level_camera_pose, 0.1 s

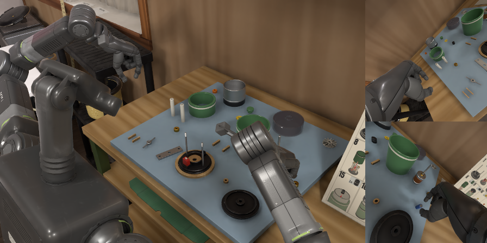R 180 674 657, 0 100 0, 74 0 68, 11, tips 15 28 124, 15 65 125, 6 44 74, -10 40 66, -22 39 59. L -196 550 1009, 0 100 0, -86 0 -50, 11, tips 15 -28 124, 15 -65 125, 6 -44 74, -10 -40 66, -22 -39 59. Base. Camera 745, -4 59 81, 100 6 0
R545668414500600500574500568011t500500500i500500500m500500500r500500500l500500500 L451638502500600500414500450011t500500500i500500500m500500500r500500500l500500500 B500500500

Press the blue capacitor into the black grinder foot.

R545673414500600500574500568011i499501500 Lt500501500
